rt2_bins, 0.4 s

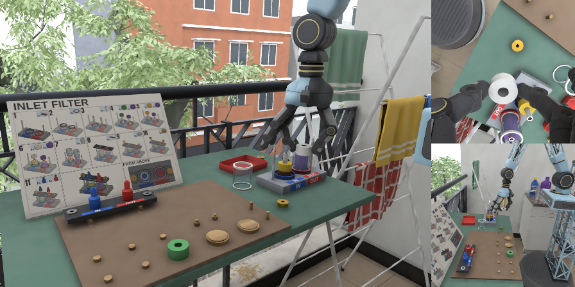R 512 99 164, 0 0 -100, 81 58 0, 35, tips 0 -30 176, 30 99 175, 0 28 178, -30 95 176. Base. Camera -64 698 386, 83 -48 -27, -50 -87 2

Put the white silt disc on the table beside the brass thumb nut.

0 122 130 68 128 128 134 221 128 128 128 128 124 130 128 128 128 128 128 128 128 128 128
